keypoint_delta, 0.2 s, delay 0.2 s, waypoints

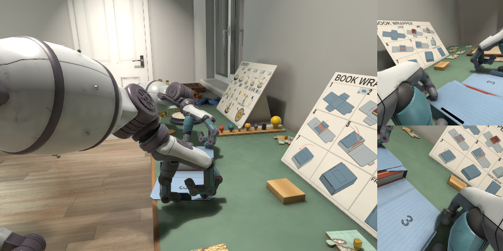R -6 334 524, 0 100 -1, 98 0 18, 26, tips 24 26 134, 25 91 135, 9 55 93. L 23 317 799, -7 85 -52, -79 27 55, 28, tips 24 -26 133, 24 -93 136, 8 -54 93. Base. Camera 1145, -1 28 96, 100 3 0

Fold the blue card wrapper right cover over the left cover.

R497503502513502491505497464t501501499i500499499m500500501 L502513498498499500492504505t500500500i499503502m500500500 B500500500
